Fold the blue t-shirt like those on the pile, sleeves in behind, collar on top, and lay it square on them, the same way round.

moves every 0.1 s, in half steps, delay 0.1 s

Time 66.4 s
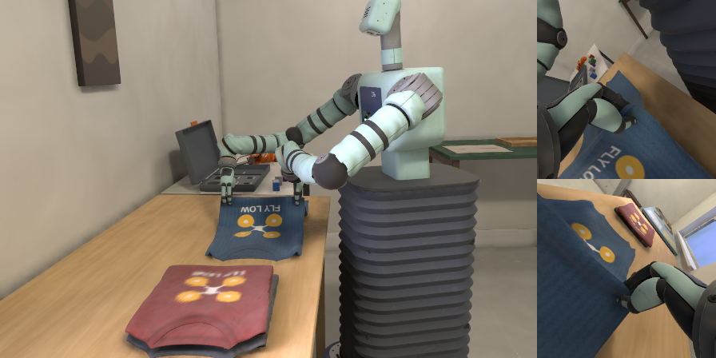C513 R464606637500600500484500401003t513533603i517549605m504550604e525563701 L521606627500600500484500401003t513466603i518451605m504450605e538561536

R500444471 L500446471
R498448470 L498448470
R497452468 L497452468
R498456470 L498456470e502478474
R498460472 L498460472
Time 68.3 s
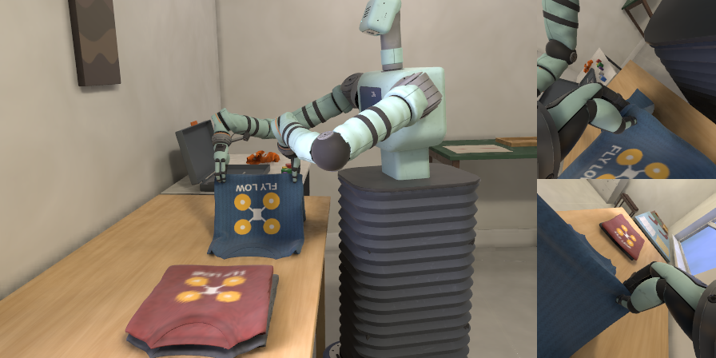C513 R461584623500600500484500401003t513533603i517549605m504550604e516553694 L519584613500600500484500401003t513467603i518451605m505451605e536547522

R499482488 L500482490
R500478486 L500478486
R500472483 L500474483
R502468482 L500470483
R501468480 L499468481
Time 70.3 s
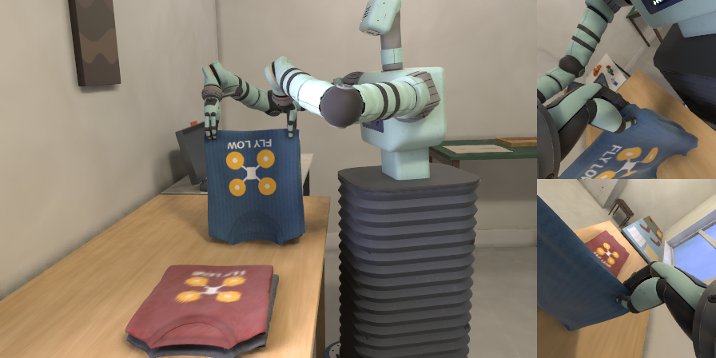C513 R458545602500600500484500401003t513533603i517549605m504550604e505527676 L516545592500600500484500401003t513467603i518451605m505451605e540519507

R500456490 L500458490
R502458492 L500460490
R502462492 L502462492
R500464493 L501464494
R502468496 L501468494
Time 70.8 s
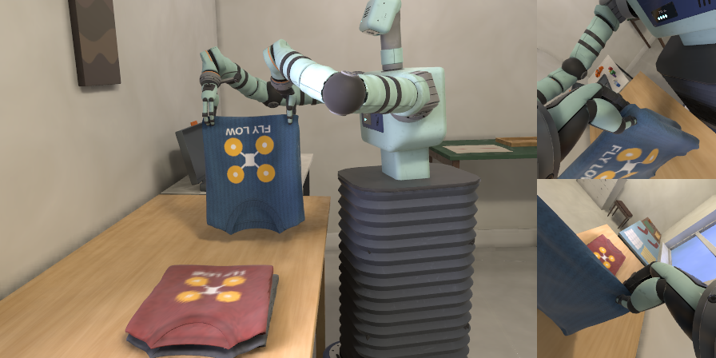C513 R457533599500600500484500401003t513533603i517549605m504550604e505518671 L515533589500600500484500401003t513467603i518451605m505451605e542511506

R503472498 L502472496
R503476498 L502476499
R502484499 L502486499
hold
hold
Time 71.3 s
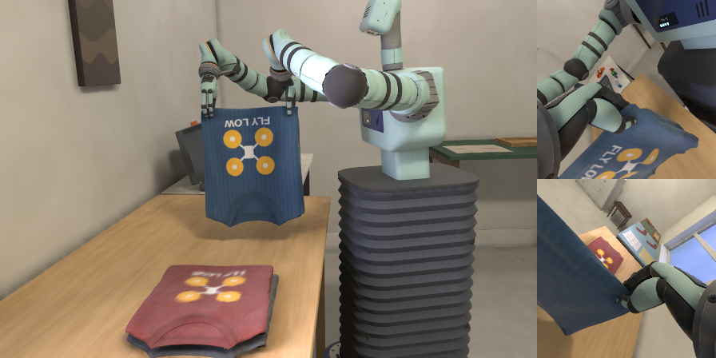C513 R457529598500600500484500401003t513533603i517549605m504550604e505515669 L515529588500600500484500401003t513467603i518451605m505451605e542509506

hold
hold
hold
R503496505 L503496505
hold
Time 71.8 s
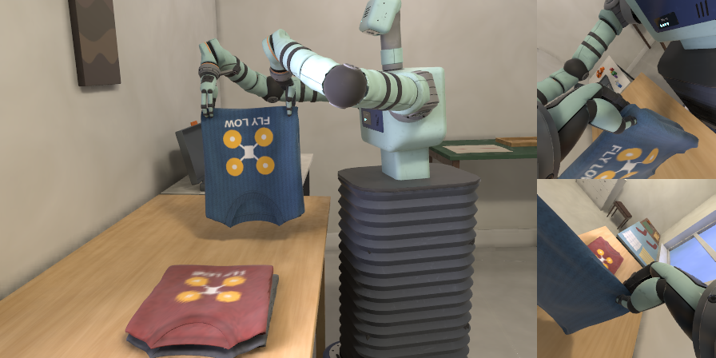C513 R457529598500600500484500401003t513533603i517549605m504550604e505515669 L515529588500600500484500401003t513467603i518451605m505451605e542509506

hold
R504496502
hold
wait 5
B500501500
B502505501
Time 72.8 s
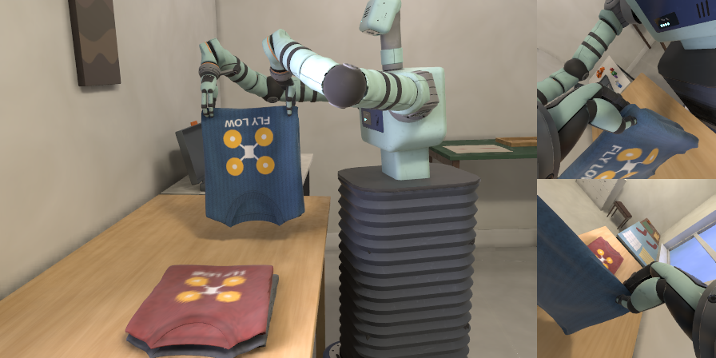C513 R457529598500600500484500401003t513533603i517549605m504550604e505515670 L515529589500600500484500401003t513467603i518451605m505451605e542509506

B504512501
B507519502
B509525502
B511532503
B513538504
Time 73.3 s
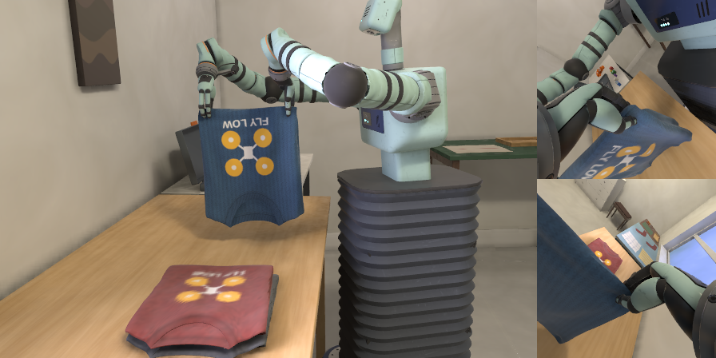C513 R456529590500600500484500401003t513533603i517549605m504550604e503515660 L514529581500600500484500401003t513467603i518451605m505451605e541509498

B515543504
B517548504
B519553505
B520557505
B521561505
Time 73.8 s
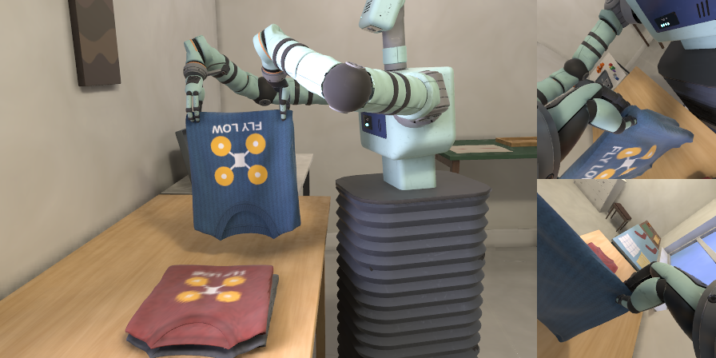C513 R451529562500600500486500401003t513533603i517549605m504550604e497515633 L509529553500600500486500401003t513467603i518451605m505451605e537509471

B522563506
B523565506
B523566506
B523566506
B523566506
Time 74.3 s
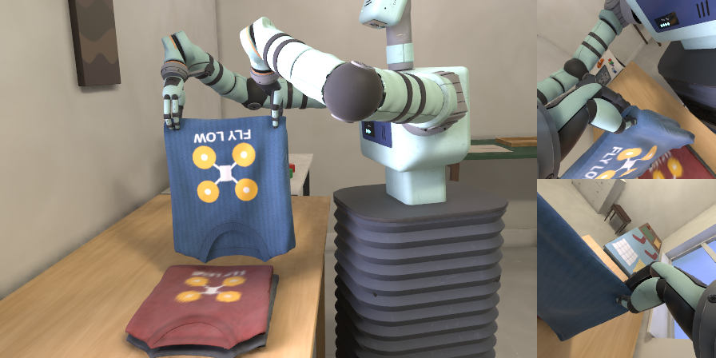C513 R445529521500600500488500401003t513533603i517549605m504550604e489515594 L503529514500600500488500401003t512467603i518451605m505451605e533509433

B523565506
B522563505
B521561505
B520558505
B519554505
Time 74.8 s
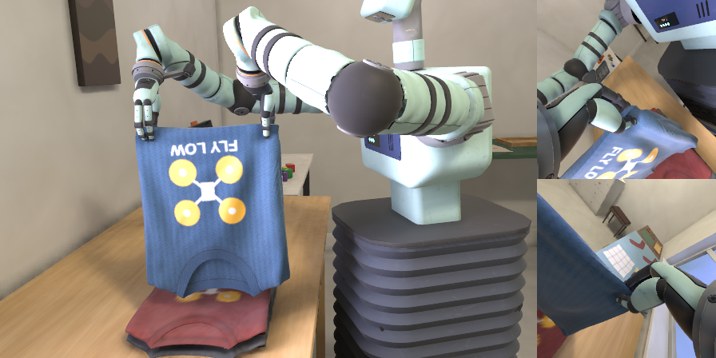C513 R440529480500600500490500400003t514533603i517549605m504550604e483515555 L498529474500600500490500401003t512467603i518451605m505451605e530509394

B518549505
B516544504
B513539503
B511533503
B510526502
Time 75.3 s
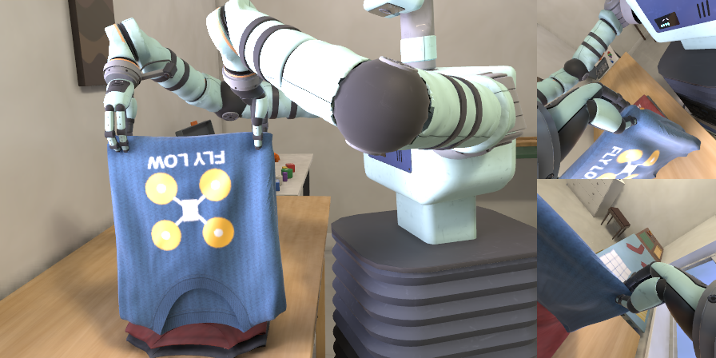C513 R437529450500600500492500400003t514533603i517549605m504550604e478515526 L495529445500600500492500400003t512467603i518451605m505451605e528508366

B507520502
B504513501
B502506500
hold
hold
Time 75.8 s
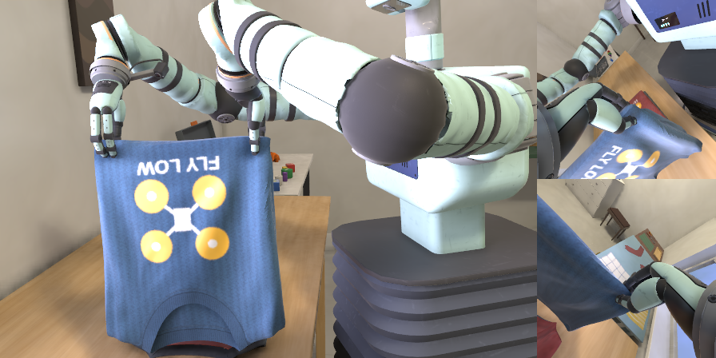C513 R436529439500600500492500400003t514533603i517549605m504550604e477515515 L494529434500600500492500400003t512467603i518451605m505451605e528508355

hold
hold
hold
hold
hold
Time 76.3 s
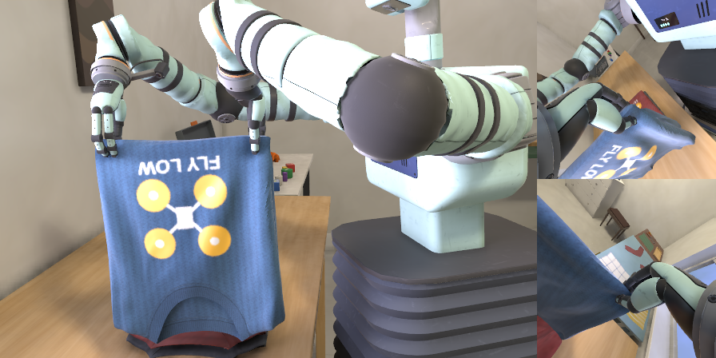C513 R436529440500600500492500400003t514533603i517549605m504550604e477515515 L494529435500600500492500400003t512467603i518451605m505451605e528509355

hold
hold
hold
hold
hold
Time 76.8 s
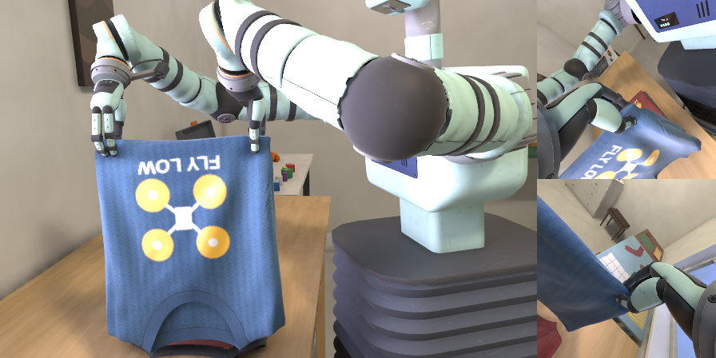C513 R436529440500600500492500400003t514533603i517549605m504550604e477515515 L494529435500600500492500400003t512467603i518451605m505451605e528509355

hold
hold
hold
hold
hold
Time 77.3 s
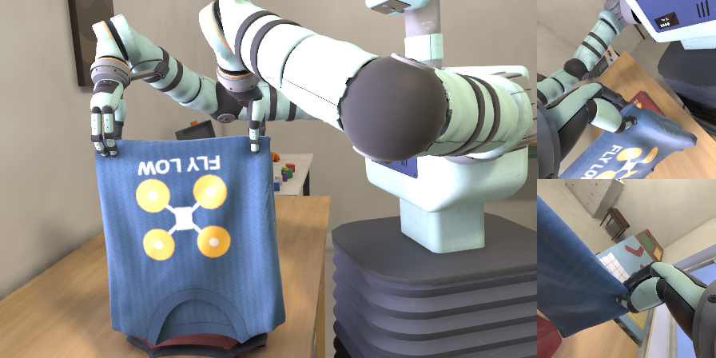C513 R436529440500600500492500400003t514533603i517549605m504550604e477515515 L494529435500600500492500400003t512467603i518451605m505451605e528509355

hold
hold
hold
hold
hold
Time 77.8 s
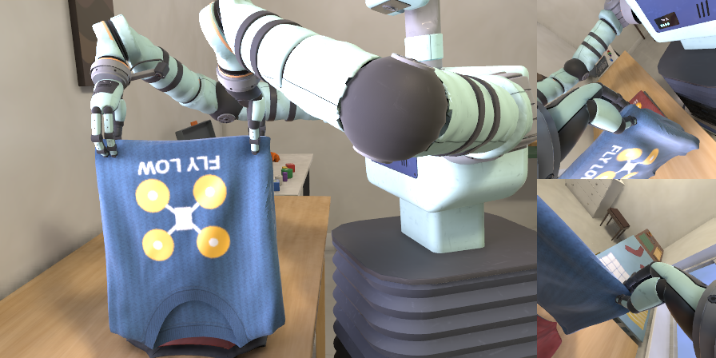C513 R436529440500600500492500400003t514533603i517549605m504550604e477515515 L494529435500600500492500400003t512467603i518451605m505451605e528509355

R497502502 L497502502
R492508503 L491508501
R488512504 L486514500
R485516503 L484516501
R485520503 L485518503
